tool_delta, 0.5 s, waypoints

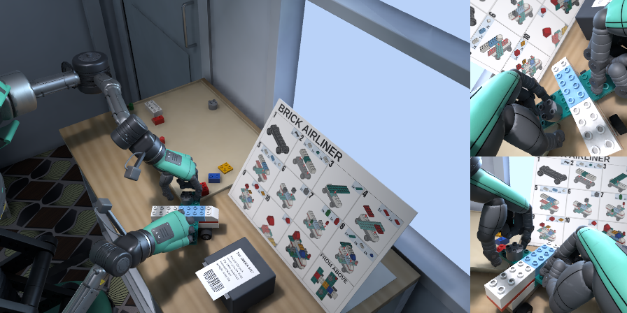R -132 808 626, 8 76 64, 89 -34 29, 0, tips 21 44 80, 17 48 124, 6 44 75, -10 40 66, -22 39 60. L -130 811 708, -2 100 0, -100 -2 -1, 29, tips 15 -18 124, 15 -80 125, 6 -43 72, -10 -40 63, -21 -39 56. Base. Camera 1717, 0 69 72, 100 0 0

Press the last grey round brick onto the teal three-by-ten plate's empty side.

R549524509482450497500t500501500i500501501m500500500r500500500l500500500 L457494476500500490498i500504500m500500502r500500502l501501503 B500500500
